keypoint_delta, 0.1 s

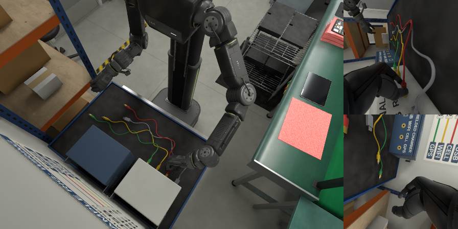R -348 824 540, -81 57 14, -17 0 -99, 13, tips 13 22 105, 13 57 106, 5 37 63, -8 34 56, -18 33 50. L 9 898 154, -47 65 -60, 79 0 -61, 1, tips 14 -30 105, 13 -49 106, 5 -38 53, -8 -36 47, -18 -35 43. Base. Camera 958, 2 90 43, 100 -3 0

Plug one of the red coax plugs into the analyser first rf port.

R500500500t500500500i500500500m501500500r500500500l500499499 L497500496496500503503500498t499487495i503515494m500501501r500500500l500500500 B500500500
